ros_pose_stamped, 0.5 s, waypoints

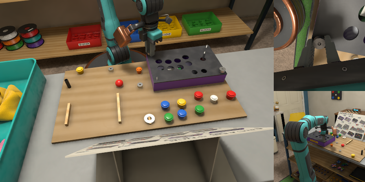R 467 29 87, 1 0 -100, 99 13 1, 22. Camera 1074 -308 610, -61 25 -75, 45 89 -6
pose: {position: {x: 0.4668, y: 0.0293, z: 0.0868}, orientation: {x: 0.659, y: 0.752, z: 0.003, w: 0.001}}
gripper: {position: 0.0224}

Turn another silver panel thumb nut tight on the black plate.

pose: {position: {x: 0.4671, y: 0.0297, z: 0.0874}, orientation: {x: 0.970, y: 0.244, z: 0.001, w: 0.003}}
gripper: {position: 0.0137}
